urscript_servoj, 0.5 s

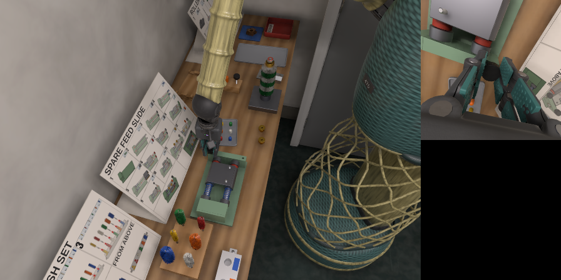R joints 127 -3 22 107 -37 -25 157, 671 -11 84, 0 0 -100, 96 -29 0, 23. Torso joints 707. Base. Camera 694 617 1021, -2 -58 -82, -99 11 -5
servoj([2.2096, -0.0578, 0.3777, 1.8743, -0.6487, -0.4439, 2.7426])
rq_move(202)
set_torso([0.707])
set_base([0.000, 0.000, 0.0000])

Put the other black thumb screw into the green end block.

servoj([2.2288, -0.0692, 0.3702, 1.8815, -0.6056, -0.4410, 2.7099])
rq_move(179)
set_torso([0.708])
set_base([0.000, 0.000, -0.0001])
